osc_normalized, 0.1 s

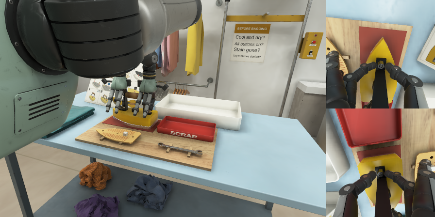R 619 -91 97, -1 0 -100, -100 10 1, 17, tips 0 -19 145, 23 88 141, 0 16 147, -23 91 139. L 621 55 95, 1 -1 -100, 100 0 1, 17, tips 0 19 144, 23 -91 139, 0 -16 146, -23 -90 139. Base. Camera -168 -405 417, 89 28 -35, 31 -95 3

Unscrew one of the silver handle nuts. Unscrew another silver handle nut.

[-0.002, 0.001, -0.003, -0.007, 0.002, -0.244, 0.85, 0.000, 0.016, 0.000, 0.000, 0.015, -0.011, 0.000, -0.018, 0.000, 0.000, 0.020, -0.017, 0.000, 0.000, 0.000, -0.001, -0.006, -0.244, 0.81, 0.000, -0.011, 0.004, 0.000, -0.016, -0.014, 0.000, 0.015, 0.002, 0.000, -0.015, -0.014, 0.000, 0.000, 0.000]
